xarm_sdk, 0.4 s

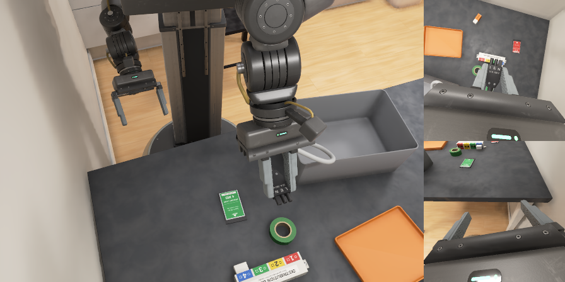R 231 -167 57, 84 21 -50, 34 -92 18, 110. L 613 83 297, 50 9 -86, 18 -98 0, 29. Base. Camera 873 -68 822, -57 8 -82, 13 99 1
right.set_servo_cartesian([231.4, -166.8, 57.2, 160.5, -58.1, 36.8])
right.set_gripper_position(850)
left.set_servo_cartesian([613.4, 83.5, 297.1, 179.8, -30.6, 10.4])
left.set_gripper_position(224)
base.move(0.0, 0.0, 0.0)

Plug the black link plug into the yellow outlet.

right.set_servo_cartesian([231.4, -166.7, 57.4, 160.5, -58.1, 36.8])
left.set_servo_cartesian([615.2, 87.3, 238.6, 180.0, -30.2, 12.3])
left.set_gripper_position(0)
